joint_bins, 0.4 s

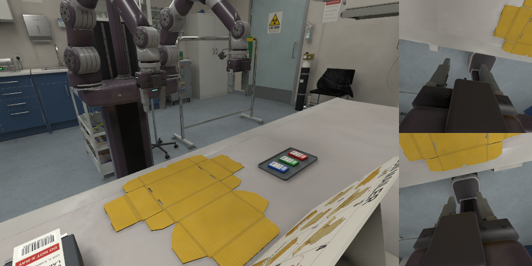R joints -25 14 21 110 0 36 26, 369 -42 234, -1 0 -100, -1 -100 0, 50. L joints 20 19 17 99 -1 45 -20, 426 323 258, -1 0 -100, 0 -100 0, 70. Torso joints 706. Base. Camera 1037 -339 428, -74 55 -39, 60 80 -3

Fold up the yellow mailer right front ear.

162 143 140 126 126 103 97 137 82 152 137 116 128 106 174 190 128 128 128 128
